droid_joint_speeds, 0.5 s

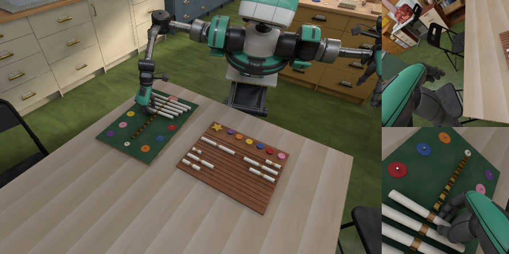R joints 66 101 -61 113 86 -62 30, 430 -449 33, -33 12 -94, 91 -21 -35, 10, tips 15 35 125, 24 60 125, 7 60 125, -10 43 56, -22 42 51. L joints 116 86 -58 119 86 -99 40, 454 366 318, 0 0 -100, -98 -18 0, 96, tips 15 12 123, 21 -106 124, 4 -106 125, -13 -107 122, -28 -104 102. Torso joints 128. Base. Camera 1214 -52 760, -69 -17 -70, -26 97 2

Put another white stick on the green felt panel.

[0.00, 0.00, 0.00, 0.00, 0.00, 0.00, 0.00, 0.84, -0.005, -0.040, 0.013, 0.004, 0.020, 0.007, 0.001, 0.021, 0.008, 0.000, 0.000, 0.000, 0.000, 0.000, 0.000, 0.00, 0.00, 0.00, 0.00, 0.00, 0.00, 0.00, 0.00, 0.000, 0.000, 0.000, 0.000, 0.000, 0.000, 0.000, 0.000, 0.000, 0.000, 0.000, 0.000, 0.000, 0.000, 0.000, 0.000, 0.000, 0.000, 0.000]
